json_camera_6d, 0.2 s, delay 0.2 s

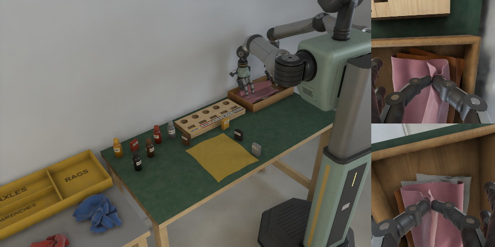R 549 -282 2112, 9 85 52, 46 43 -78, 0, tips 0 -14 144, 23 78 145, 0 3 145, -23 78 145. L 352 -221 2047, 7 85 53, -47 -44 77, 0, tips 0 9 146, 23 -77 145, 0 -8 148, -23 -78 145. Base. Camera 1083, -6 -82 -57
{"right": {"position": [0.549, -0.282, 2.112], "rotation": [0.885, -0.305, 0.351, 0.457, 0.431, -0.778], "gripper": 0.000, "thumb": [0.000, -0.014, 0.144], "index": [0.023, 0.078, 0.145], "middle": [0.000, 0.003, 0.145], "ring": [-0.023, 0.078, 0.145]}, "left": {"position": [0.352, -0.221, 2.047], "rotation": [-0.882, 0.301, -0.363, -0.466, -0.438, 0.769], "gripper": 0.000, "thumb": [0.000, 0.009, 0.146], "index": [0.023, -0.077, 0.145], "middle": [0.000, -0.008, 0.148], "ring": [-0.023, -0.078, 0.145]}, "base": [0.000, 0.000, 0.000]}

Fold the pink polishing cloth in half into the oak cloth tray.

{"right": {"position": [0.560, -0.255, 2.103], "rotation": [0.904, -0.287, 0.316, 0.411, 0.385, -0.827], "gripper": 0.000, "thumb": [0.000, -0.009, 0.142], "index": [0.023, 0.078, 0.145], "middle": [0.000, -0.007, 0.141], "ring": [-0.023, 0.078, 0.145]}, "left": {"position": [0.358, -0.202, 2.043], "rotation": [-0.903, 0.277, -0.329, -0.419, -0.387, 0.822], "gripper": 0.000, "thumb": [0.000, -0.002, 0.141], "index": [0.023, -0.078, 0.145], "middle": [0.000, 0.010, 0.140], "ring": [-0.023, -0.079, 0.145]}, "base": [0.000, 0.000, 0.000]}
